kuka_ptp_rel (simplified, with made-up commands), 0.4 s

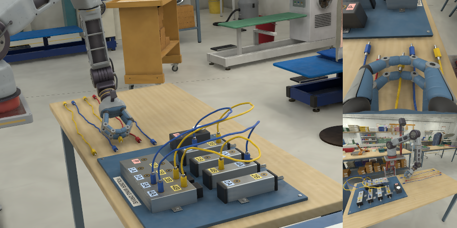R joints -34 65 109 -51 51 -97, 573 87 19, 0 -73 -68, -100 0 0, 0, tips 18 -4 131, 18 4 132, -18 8 131, -18 -6 131. Torso joints 567. Base. Camera 151 -1615 661, 32 89 -31, 93 -36 -7

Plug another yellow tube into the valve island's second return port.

PTP_REL {A1 1.19, A2 -12.23, A3 11.03, A4 -1.77, A5 -0.17, A6 11.75}
GRIP(0.5)
